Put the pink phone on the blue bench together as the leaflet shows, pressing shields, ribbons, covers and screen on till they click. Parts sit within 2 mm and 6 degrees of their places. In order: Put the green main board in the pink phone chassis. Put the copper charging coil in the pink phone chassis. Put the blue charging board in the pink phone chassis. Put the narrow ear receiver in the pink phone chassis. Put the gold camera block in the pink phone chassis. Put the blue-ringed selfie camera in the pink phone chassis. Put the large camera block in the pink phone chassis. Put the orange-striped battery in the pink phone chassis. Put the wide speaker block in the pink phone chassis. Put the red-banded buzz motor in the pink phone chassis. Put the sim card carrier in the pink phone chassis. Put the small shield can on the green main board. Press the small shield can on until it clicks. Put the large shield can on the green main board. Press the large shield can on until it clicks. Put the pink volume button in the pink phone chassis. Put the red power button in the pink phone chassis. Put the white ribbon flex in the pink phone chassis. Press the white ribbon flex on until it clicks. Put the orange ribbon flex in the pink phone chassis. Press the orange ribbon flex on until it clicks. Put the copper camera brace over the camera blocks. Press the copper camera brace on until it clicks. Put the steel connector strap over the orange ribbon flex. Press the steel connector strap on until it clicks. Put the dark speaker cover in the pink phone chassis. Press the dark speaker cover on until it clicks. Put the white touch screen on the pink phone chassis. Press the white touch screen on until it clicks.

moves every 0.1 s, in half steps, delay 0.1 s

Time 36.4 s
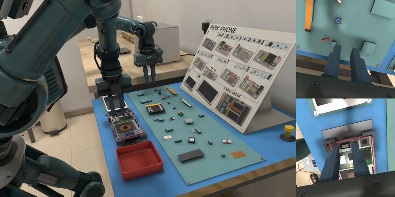C524 R466588427500600500595500530021e477488368 L496582482501600499406501466018e433512523

hold
hold
hold
R500500500500500500479
hold
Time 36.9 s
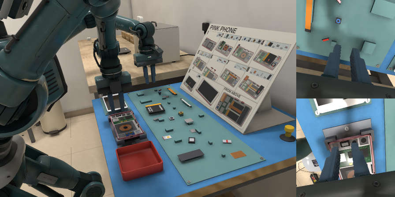C524 R466586427500600500595500530021e477488367 L496582482501600499406501466018e433512523

hold
hold
hold
hold
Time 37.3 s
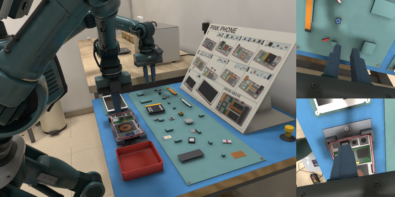C524 R466586427500600500595500530000e477488367 L496582482501600499406501466018e433512523

R500504500
R500512500
R500516498498498500500
R500512500
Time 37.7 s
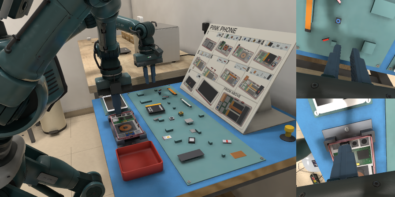C524 R466588427500600500595500530000e477488367 L496582482501600499406501466018e433512523

R500508500
R500506500
hold
R500500498
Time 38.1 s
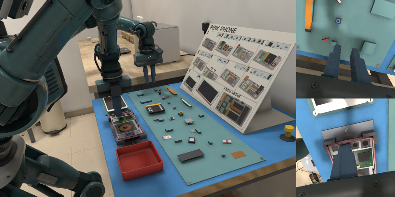C524 R466590427500600499595500531000e477489369 L496582482501600499406501466018e433512523

R500500496
R502500494
hold
R500500498
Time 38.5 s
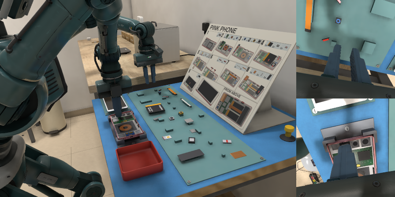C524 R466590426500600499595500531000e477489368 L496582482501600499406501466018e433512523

R500498500
R500492500
R502484496
R502480490
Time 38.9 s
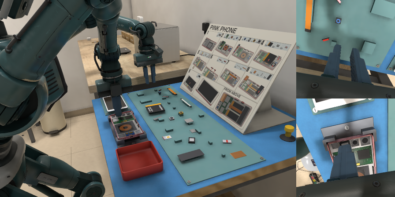C524 R466589426500600499595500531000e477489368 L496582482501600499406501466018e433512523

R504480486
R506482486
R504488488
R502494494
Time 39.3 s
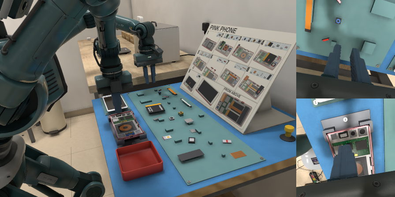C524 R467585423500600500595500531000e477488362 L496582482501600499406501466018e433512523

hold
hold
hold
R510496500500500500519 L496498512
R526490502e500500492 L492496524
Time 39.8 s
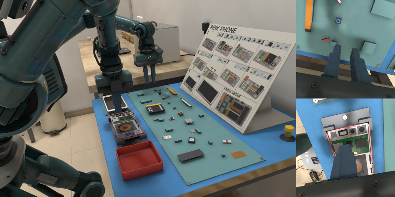C524 R467584423500600499595500531000e476487361 L496582482501600499406501466018e433512523

R548486504500498500500 L490498526500500502500
R568482503500496498500 L490502522
R584486503500494500500 L496504512
R592490505500494500500
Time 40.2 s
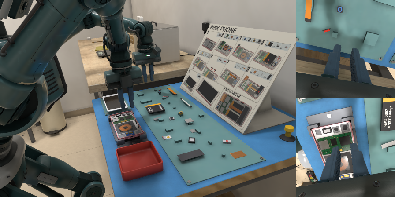C524 R477581423500600500594500533019e478489358 L494582487501600499406500466018e430513526

R598496505500496500500
R598502505500496498500e520528508
R598512507500496498500e522530516
R594518507500494500500e524538520
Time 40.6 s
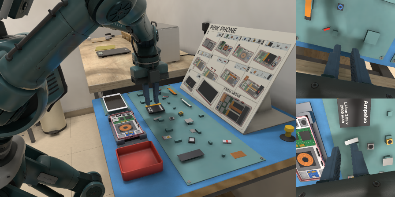C524 R498580425500600500593500536019e483496357 L494582488500600499406500466018e430513526

R582526505e526544518
R568528503500496498500e528552510
R546522504
R526516502500498498500
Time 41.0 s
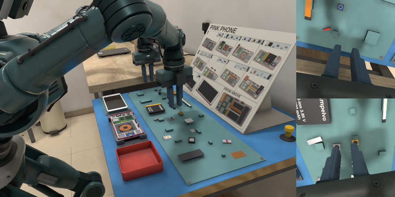C524 R517585426499600500592501540019e489506361 L494582488501600499406500466018e430513526

R510506502
hold
hold
hold
hold
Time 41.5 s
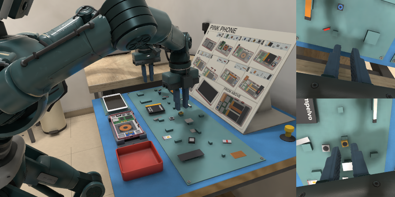C524 R520587426500600500591500541019e490509361 L494582488500600499406500466018e430513526

R500510500
R498520502
R498520502500502500500
R500514500
R500510500
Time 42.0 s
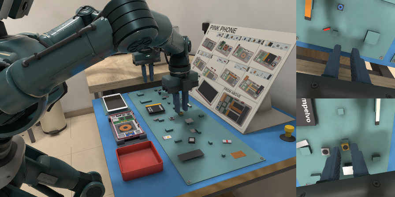C524 R520590427500600500592500540019e491510362 L494582488500600499406500466018e430513526

R500506500
hold
R500502500500500500496
hold
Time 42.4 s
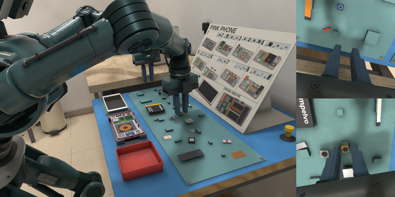C524 R520591427500600500592500540019e491511362 L494582488500600499406500466018e430513526

R500500500500500500496
R500500500500500500496
R500500500500500500496
hold
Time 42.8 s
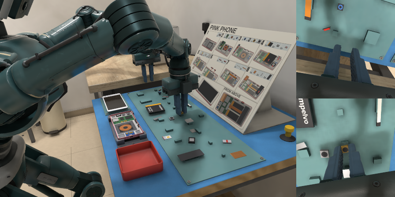C524 R520592427500600500592500540011e491511362 L494582488500600499406500466018e430513526

hold
R500500500500500500497
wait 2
R500486500
R496472500
R482466500
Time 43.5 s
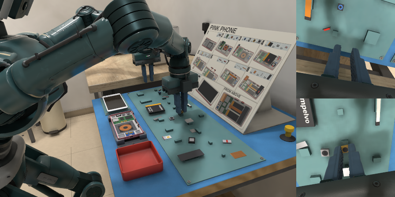C524 R520589427500600500592500540011e491510362 L494582488500600499406500466018e430513526

R460466502500502500500
R430472505500504500500
R408478505500506500500
R398488505500506502500e478460494
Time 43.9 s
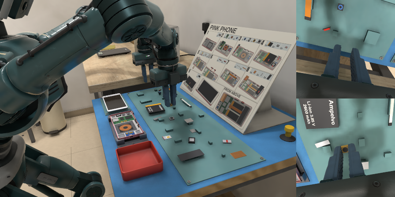C524 R505582427501600500593500537011e487503359 L494582488500600499406500466018e430513526

R398496505500506502500e478462502
R396504505500506502500e480468510
R396512505500506502500
R410516505500506500500
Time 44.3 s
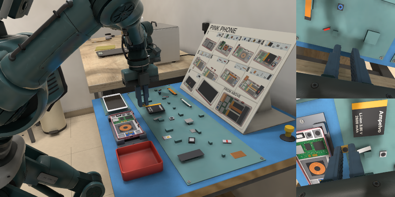C524 R485583428500600500594500533011e483496360 L494582488500600499406500466018e430513526

R424518505
R448518505500502502500
R470514502500502502500
R488506500
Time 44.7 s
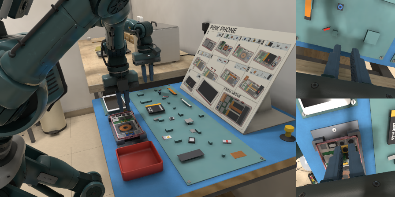C524 R471587429500600499595500531011e481493365 L494582488500600499406500466018e430513526

hold
hold
R500506500
R500512500
R500514500
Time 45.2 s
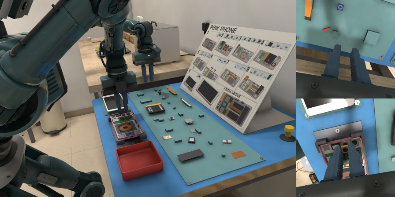C524 R470588428500600499595500530011e481494366 L494582488500600499406500466018e430513526

R500510502
R500506502
hold
hold
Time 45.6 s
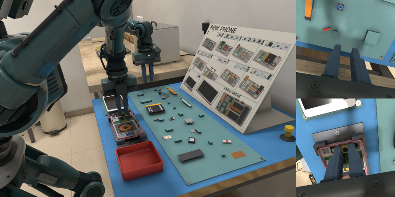C524 R470590429500600499595501530011e482494367 L494582488500600499406500466018e430513526

hold
R500500498500502500500
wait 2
R502500500
hold
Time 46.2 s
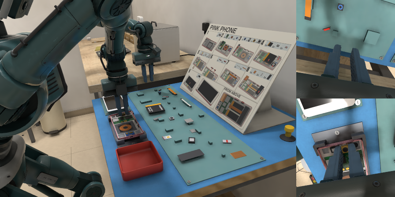C524 R470590428500600499596501529011e482494367 L494582488500600499406500466018e430513526

R500500500
R500500500500500500505
hold
hold
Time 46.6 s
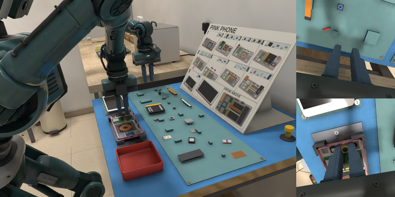C524 R470590428500600499596501529013e482494367 L494582488500600499406500466018e430513526

hold
hold
R500496500
R500492500
R500488500
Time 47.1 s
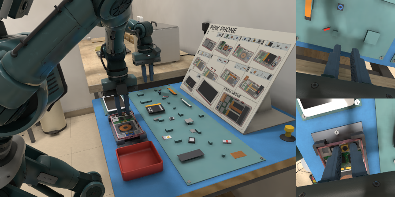C524 R470589428500600499596501530016e482494366 L494582488500600499406500466018e430513526

R500486500
hold
R500498500
hold
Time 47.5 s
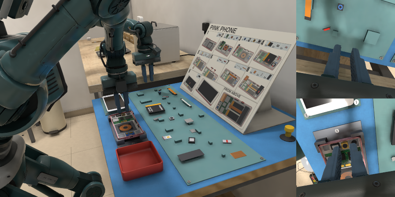C524 R470587428500600499596500530016e481493365 L494582488500600499406500466018e430513526

hold
R510494496500502500506 L526502472
R522488490 L549508443
R542480480500502500500e498498468 L551520437
R560476473500504500500e498500458 L539528450
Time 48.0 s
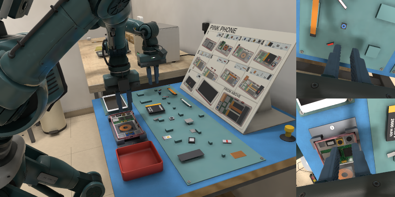C524 R474585427500600500596501529022e481493363 L501584480500600499406500466018e436513521

R576474469500506500500 L522520472
R584478463500506500500
R590486461 L500500500
R590492461498504500500
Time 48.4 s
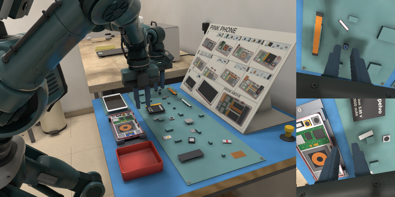C524 R491580420499600500597501525022e482495352 L504587475500600499406500466018e442516515

R592500461498506500500e514532468
R588506461500506498500e518540470
R580510465500504498500
R566512471500504500500
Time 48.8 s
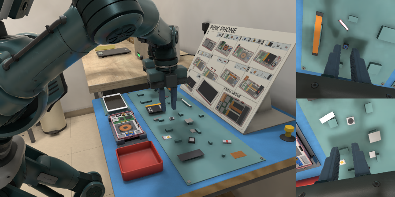C524 R511580411499600500598501521022e485502345 L504587475500600499406500466018e442516515

R546512480
R526508490500502498500
R512504496
hold
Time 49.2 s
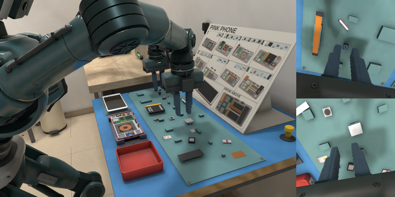C524 R519582408500600500598500520022e487507343 L504587475500600499406500466018e442516515

hold
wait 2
L500510500500502500500
L500518500
L500518500500504500500
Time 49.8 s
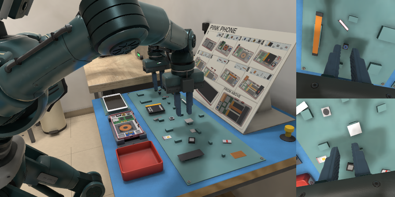C524 R519582408500600500598500520022e487507343 L504588475500600499406500467018e442516515

L500514500
L500510500
L500506500
hold
